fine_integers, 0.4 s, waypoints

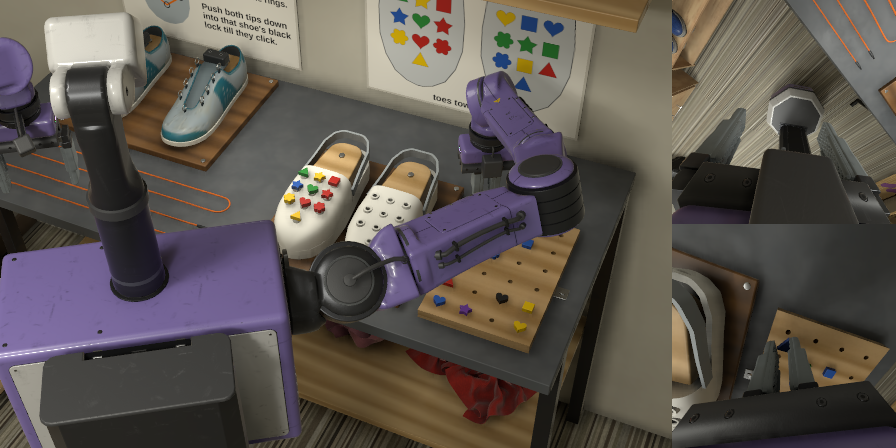R 473 -546 53, 0 0 -100, -8 -100 0, 16. L 439 175 246, 0 0 -100, 0 -100 0, 94. Base. Camera -782 -146 1263, 71 -8 -70, -15 -99 -4
47252,-54564,5294,-31371,1198,-76,1617,43909,17515,24628,-31414,-22,8,9400,0,0,0

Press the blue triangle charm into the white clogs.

44271,-46550,12136,-31377,1188,-10,0,43865,17646,24644,-31417,-21,-7,9400,63,10,-2
